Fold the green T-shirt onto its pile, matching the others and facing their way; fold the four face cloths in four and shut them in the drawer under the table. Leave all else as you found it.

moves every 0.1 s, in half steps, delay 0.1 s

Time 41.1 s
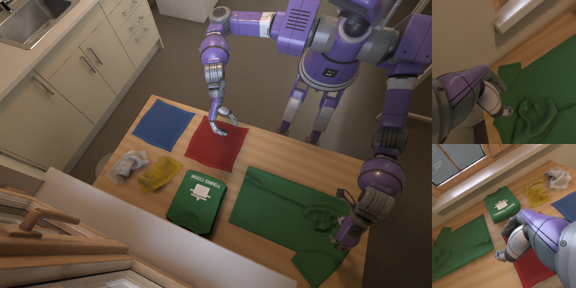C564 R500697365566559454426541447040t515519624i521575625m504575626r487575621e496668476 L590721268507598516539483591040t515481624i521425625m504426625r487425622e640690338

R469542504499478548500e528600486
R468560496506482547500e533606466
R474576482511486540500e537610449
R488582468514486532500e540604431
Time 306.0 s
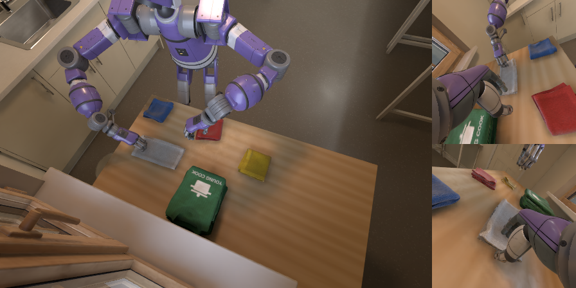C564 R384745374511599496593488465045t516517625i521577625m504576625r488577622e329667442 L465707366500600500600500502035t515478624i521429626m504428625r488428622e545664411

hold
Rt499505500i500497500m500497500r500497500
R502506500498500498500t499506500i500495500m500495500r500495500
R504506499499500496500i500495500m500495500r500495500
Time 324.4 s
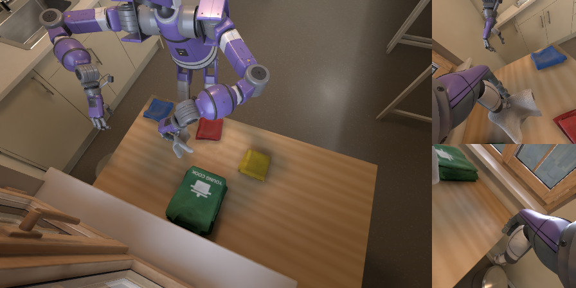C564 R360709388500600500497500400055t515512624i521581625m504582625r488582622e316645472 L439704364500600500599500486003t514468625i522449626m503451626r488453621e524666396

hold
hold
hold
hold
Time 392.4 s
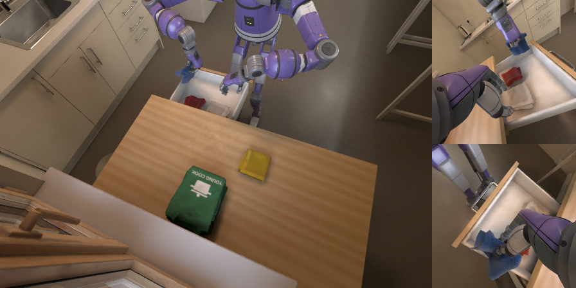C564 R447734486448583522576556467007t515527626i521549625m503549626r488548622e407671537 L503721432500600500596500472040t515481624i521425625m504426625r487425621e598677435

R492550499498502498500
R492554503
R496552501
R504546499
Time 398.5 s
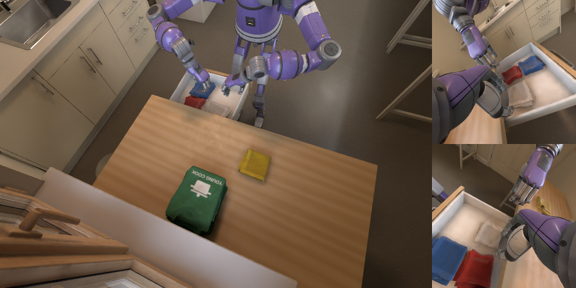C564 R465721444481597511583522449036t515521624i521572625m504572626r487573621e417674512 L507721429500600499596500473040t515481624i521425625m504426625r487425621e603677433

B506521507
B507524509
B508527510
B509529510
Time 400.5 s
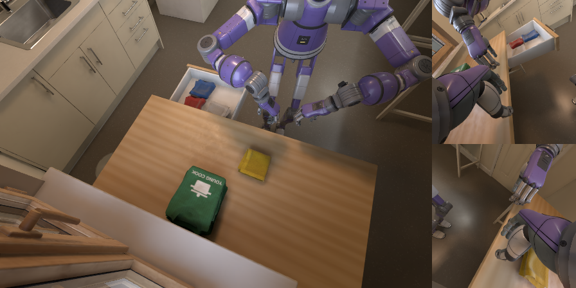C564 R543721391479597508591522465036t515521624i521572625m504572626r487573621e483674449 L587721384500600499600500491040t515481624i521425625m504426625r487425621e680677404

B506520507
B505517506
B504513505
B503510503
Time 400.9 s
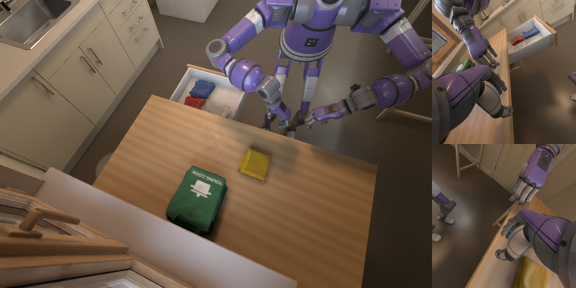C564 R552721386479597507591523466036t515521624i521572625m504572626r487573621e491674443 L597721380500600499600500493040t515481624i521425625m504426625r487425621e689677402

B502506502
hold
hold
R497500495t500499500i500501500m500501500r500501500
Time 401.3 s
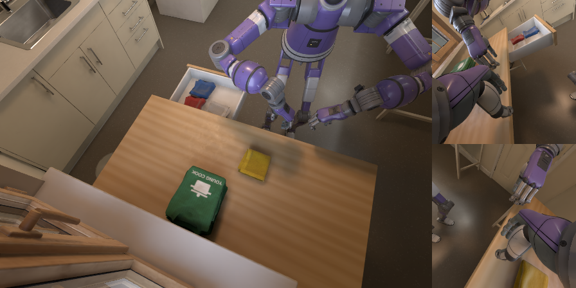C564 R554721385479597507592522467036t515521624i521572625m504572626r487573621e493674442 L598721379500600499600500493040t515481624i521425625m504426625r487425621e691677402

R488504468498500502500t500498500i500502500m500502500r500502500
R478508438496502501500
R470510423496502501500
R470508423496502501500
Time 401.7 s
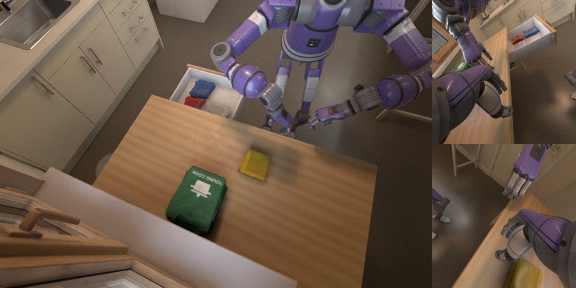C564 R550723374478597506591522465040t515519624i521574625m504574626r487575621e496675438 L598721379500600499600500493040t515481624i521425625m504426625r487425621e691677402

R470508423494502503500
R470508423494502503500
R470508425494502503500
R472512425494502503500
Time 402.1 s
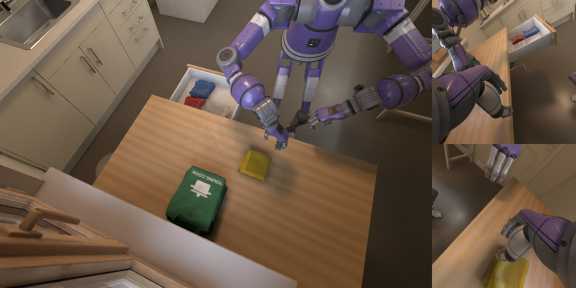C564 R543724358477597503590523463040t515519624i521574625m504574626r487575621e503675430 L598721379500600499600500493040t515481624i521425625m504426625r487425621e691677402

R473522430494502503500
R478536438494502503500
R478542438494502501500
R480540443494502501500
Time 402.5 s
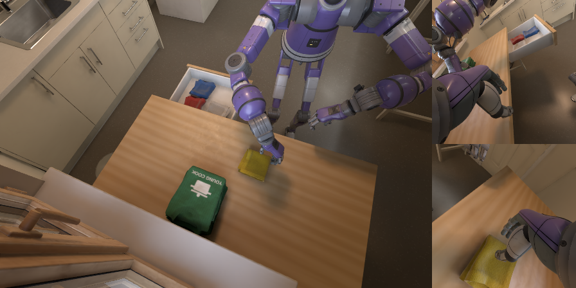C564 R538731343476597500589522461040t515519624i521574625m504574626r487575621e513675421 L598721379500600499600500493040t515481624i521425625m504426625r487425621e691677402

R489524466
R497508490
hold
hold
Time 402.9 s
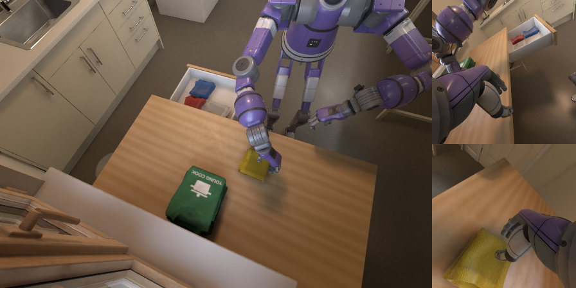C564 R536734339475597498589522460040t515519624i521574625m504574626r487575621e518675419 L598721379500600499600500493040t515481624i521425625m504426625r487425621e691677402

R500500500
hold
hold
R502498500
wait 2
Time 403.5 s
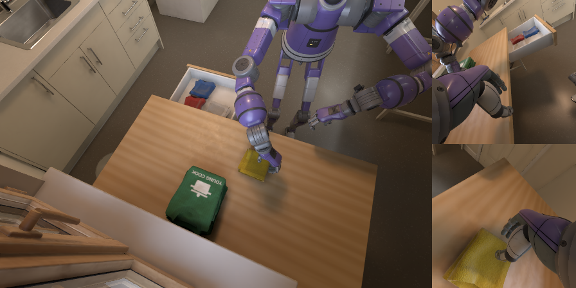C564 R537734339475597498589522460040t515519624i521574625m504574626r487575621e518675419 L598721379500600499600500493040t515481624i521425625m504426625r487425621e691677402

hold
R500514498502500500500
R501528496
R501534496502498498500
R499530496502498498500
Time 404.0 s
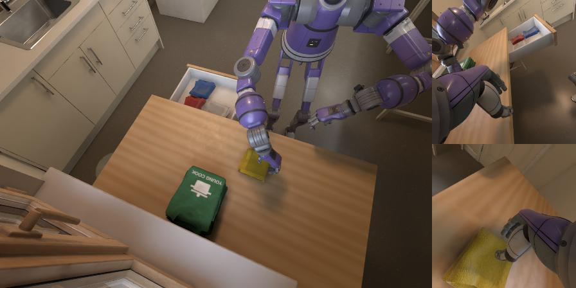C564 R537738338475597499589522461040t515519624i521574625m504574626r487575621e521677417 L598721379500600499600500493040t515481624i521425625m504426625r487425621e691677402

R498530498
R500528498502500500500
R500518498
hold
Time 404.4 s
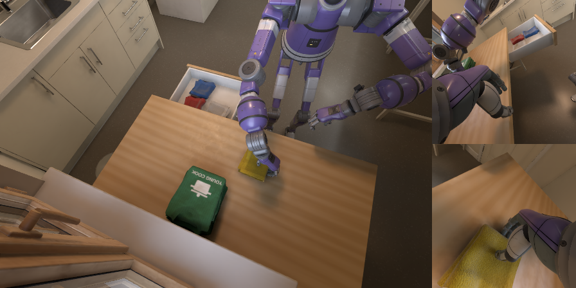C564 R537744338476597500590522462040t515519624i521574625m504574626r487575621e526678415 L598721379500600499600500493040t515481624i521425625m504426625r487425621e691677402

R500502500
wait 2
Ri500501501
R498502500t500506500i500496500m500494499r500495500
R496502501m500494500
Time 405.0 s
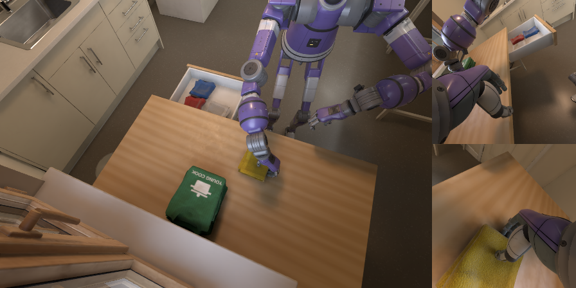C564 R537744338476597500590522461038t515520624i521573625m504573625r487574621e526678415 L598721379500600499600500493040t515481624i521425625m504426625r487425621e691677402

R496504501i500495500m500495500r500495500
R496502501t500505500i500496500m500495500r500495500
R496502501t500505500i500496500m500495500r500495500
R496504501t500505500i500495500m500495500r500495500
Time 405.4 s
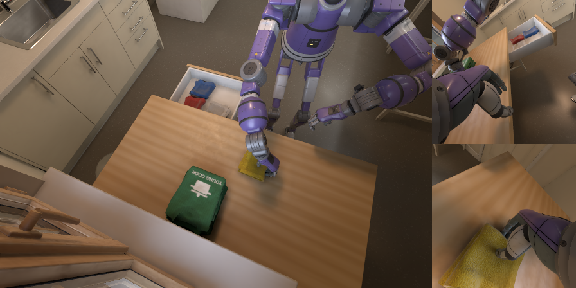C564 R536744338476597500589523462028t515524625i521568625m504566625r487567621e525678415 L598721379500600499600500493040t515481624i521425625m504426625r487425621e691677402

R496504501t500506500i500495500m500495500r500495500
R495504503t500507500i500495500m500495500r500495500
R495504503t500507499i500495500m500495500r500495500
R496504501t500508499i500495500m500494500r500495500
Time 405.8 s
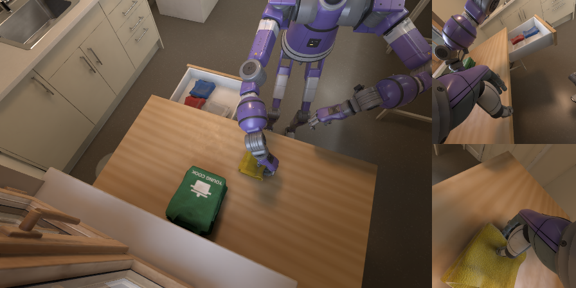C564 R535744338476597500589523461020t515527625i521563626m504561626r487561622e525678416 L598721379500600499600500493040t515481624i521425625m504426625r487425621e691677402

R494504501t500503499i500494499m500494499r500495500
Ri500493499m500493499r500495500
R494504503i500493499m500493499r500495500
R494504503i500494500m500493499r500495500
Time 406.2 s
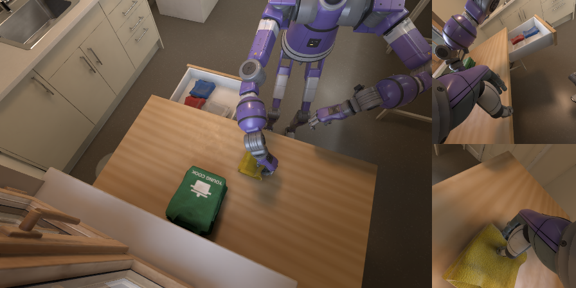C564 R534744339476597500589523462015t514526625i521558626m504556626r487554622e524678416 L598721379500600499600500493040t515481624i521425625m504426625r487425621e691677402

Ri500494500m500493499r500495500
Ri500493499m500492498r500494500
Ri500492498m500492498
Rt501506499m501496498
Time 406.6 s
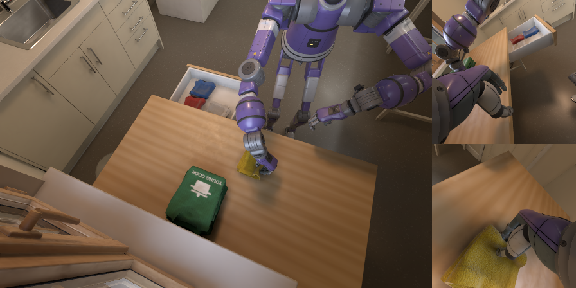C564 R534745339476597500589523462013t514524625i522553626m503552627r487548622e524678416 L598721379500600499600500493040t515481624i521425625m504426625r487425621e691677402

Rt503524494i499488496m501492496
R498504502t505540484i497480490m502488492
Rt507550475i496474485m502484490
Rt506548475m500483490
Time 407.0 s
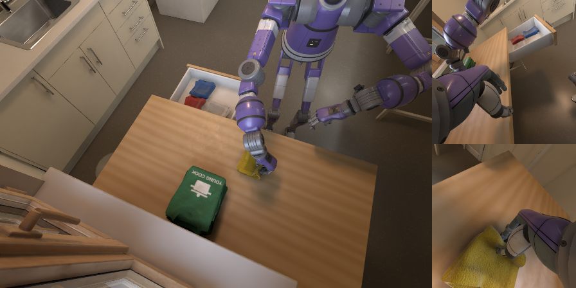C564 R533745339475597500589523461006t516529624i522549625m506551626r487548622e524678416 L598721379500600499600500493040t515481624i521425625m504426625r487425621e691677402

Rm499484491
R500496500i496474486m501483491
R498482502t506547475m501482490
R495468505502500498500i496472485
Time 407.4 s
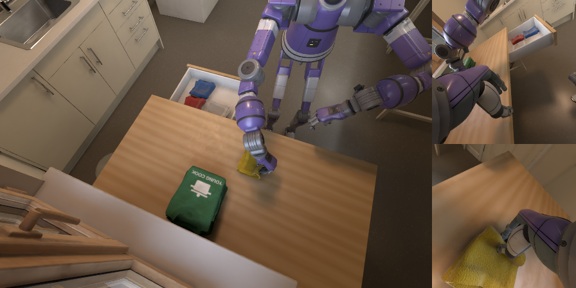C564 R533743339476597501589523462005t515530624i522550625m504551627r487548622e522678417 L598721379500600499600500493040t515481624i521425625m504426625r487425621e691677402

R493460509t506548475
R494460513i496472484
R492458513502500498500
R494456515t506548474
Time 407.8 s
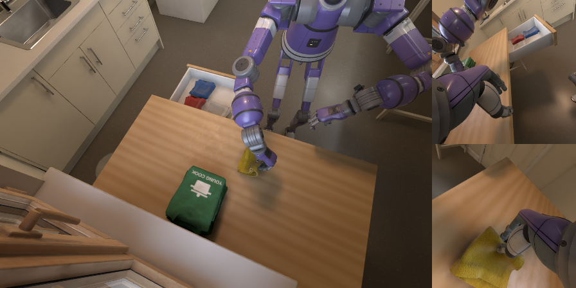C564 R532734342477597502590522462005t515530625i521549625m504551627r487548622e516675419 L598721379500600499600500493040t515481624i521425625m504426625r487425621e691677402

R497452520504500499500
R498450526
R498448526504498499500
R502454529506498499500
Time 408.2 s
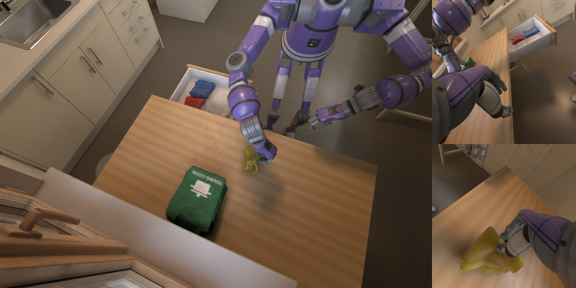C564 R531723347477597504590523463005t515530625i521549625m504551627r487548622e509672423 L598721379500600499600500493040t515481624i521425625m504426625r487425621e691677402

R507464535506498499500
R512472544504498501500
R512474546504498501500
R512476544506498501500
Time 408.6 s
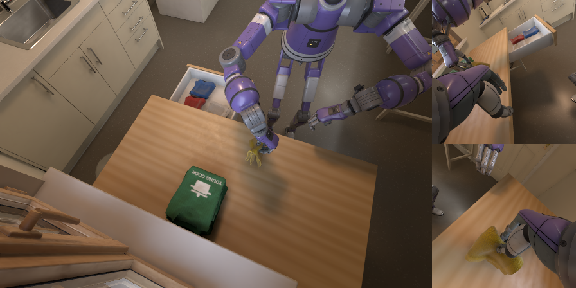C564 R533716356477597507591524465005t515530625i521549625m504551627r487548622e503670428 L598721379500600499600500493040t515481624i521425625m504426625r487425621e691677402

R512474542506498503500
R509480534504498503500
R504490517t506548474
hold
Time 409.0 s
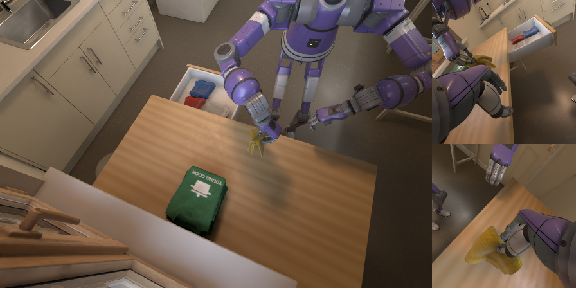C564 R535712363475597508591526467005t515530625i521549625m504551627r487548622e499669431 L598721379500600499600500493040t515481624i521425625m504426625r487425621e691677402

hold
hold
hold
hold
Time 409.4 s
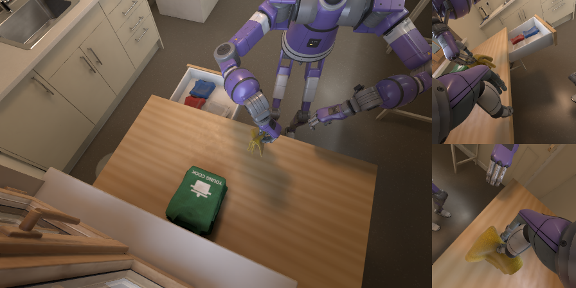C564 R535712363476597509591526467005t515530625i521549625m504551627r487547622e499669431 L598721379500600499600500493040t515481624i521425625m504426625r487425621e691677402

hold
hold
hold
hold
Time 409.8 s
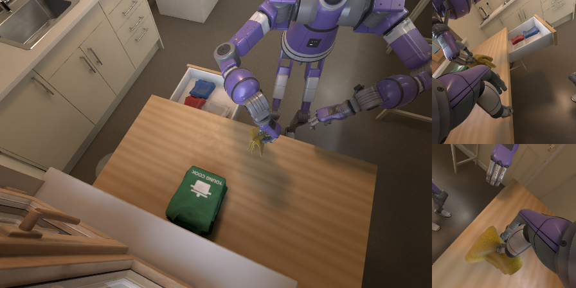C564 R535712363476597509591526467005t515530625i521549625m504551627r487547622e499669431 L598721379500600499600500493040t515481624i521425625m504426625r487425621e691677402

hold
hold
hold
hold
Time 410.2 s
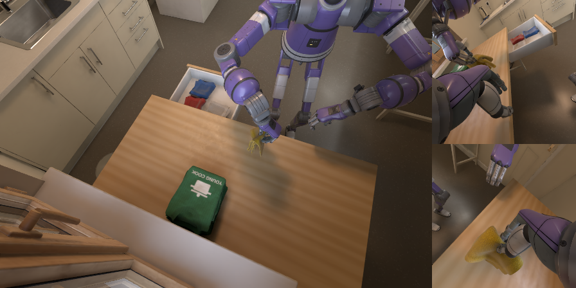C564 R535712363476597509591526467005t515530625i521549625m504551627r487547622e499669431 L598721379500600499600500493040t515481624i521425625m504426625r487425621e691677402

hold
hold
hold
B498497498
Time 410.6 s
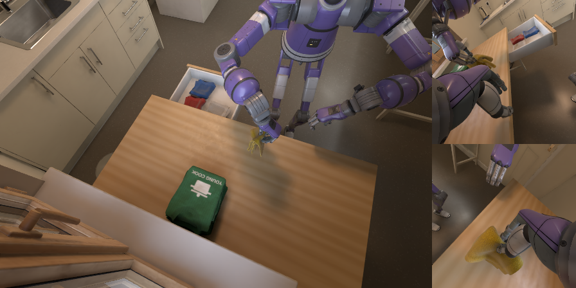C564 R535712363476597509591526467005t515530625i521549625m504551627r487547622e499669431 L598721379500600499600500493040t515481624i521425625m504426625r487425621e691677402

B495491495
R498500502 B492485491
B489480487
B486476485
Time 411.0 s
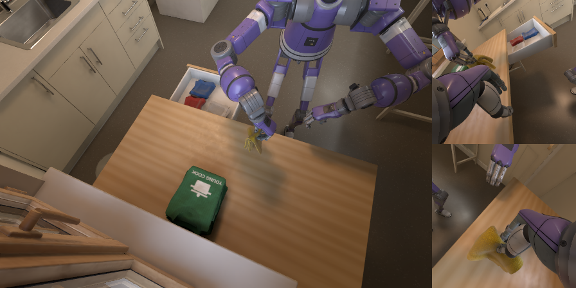C564 R527712369476597509590526464005t515530625i521549625m504551627r487548622e493669438 L591721383500600500600500490040t515481624i521425625m504426625r487425621e683677404

B484472483
B482469481
B481467479
B479466478
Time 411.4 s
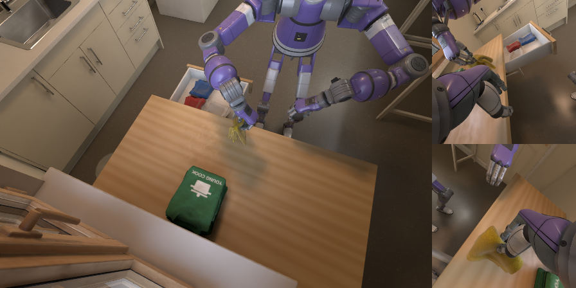C564 R509712383476597511588526459005t515530625i521549625m504551627r487548622e479669455 L573721394500600500599500485040t515481624i521425625m504426625r487425621e667677410

B479464477
B479464478
B480466478
B481467479
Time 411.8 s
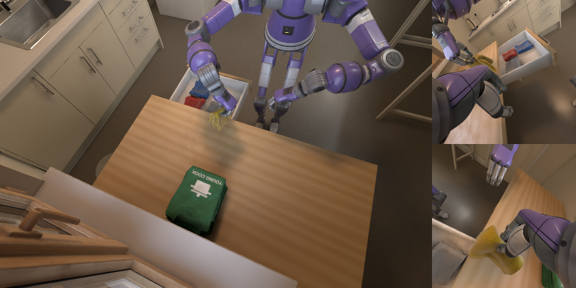C564 R489712403477597512585526453005t515530625i521549625m504551627r487548622e464669476 L553721409500600500598500478040t515481624i521425625m504426625r487425621e648677418

B483470481
B484473483
B486477486
B490482489
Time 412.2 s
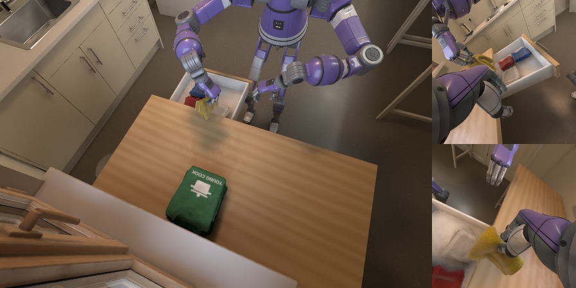C564 R474712419478597513582526449005t514530625i521549625m504551627r487548622e453669493 L539721422500600499596500473040t515481624i521425625m504426625r487425621e634677425

R502500498502500500500 B493487492
B496493495
hold
hold
